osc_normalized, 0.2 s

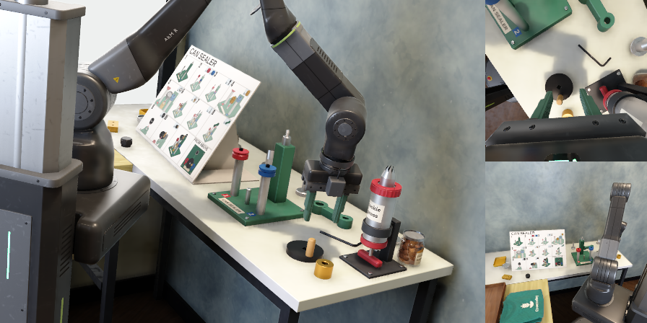R 143 -512 94, 19 6 -98, 35 -94 1, 52. Base. Camera -1194 -546 642, 93 15 -33, 21 -97 14

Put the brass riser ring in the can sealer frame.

[-0.100, 0.015, -0.003, 0.031, -0.168, -0.392, 0.06, 0.000, 0.000, 0.000]
